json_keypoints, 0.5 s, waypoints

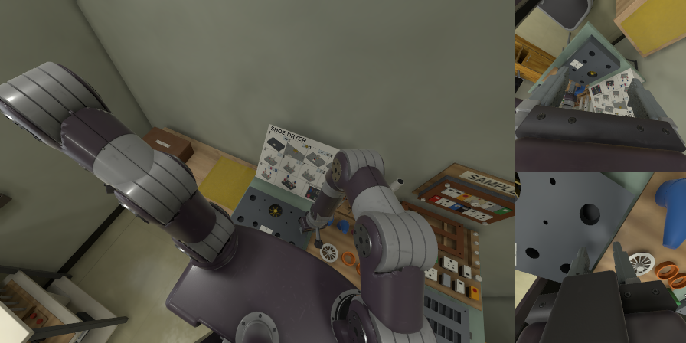R 324 -48 89, 1 1 -100, 60 -80 0, 41. L 144 436 353, 25 -37 -89, 82 57 -1, 94. Base. Camera 2 34 967, 47 24 -85, 45 -89 0
{"right": {"points": [323.3, -48.8, 209.2, 306.1, -23.5, 89.3, 342.2, -72.1, 89.2]}, "left": {"points": [114.5, 480.4, 460.0, 191.2, 468.7, 352.2, 97.7, 403.4, 353.0]}, "base": [0.0, 0.0, 0.000]}

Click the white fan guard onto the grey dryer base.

{"right": {"points": [300.4, -169.8, 186.0, 298.8, -139.3, 66.1, 303.2, -199.7, 66.0]}, "left": {"points": [114.7, 480.2, 460.1, 191.4, 468.6, 352.2, 97.9, 403.3, 353.0]}}
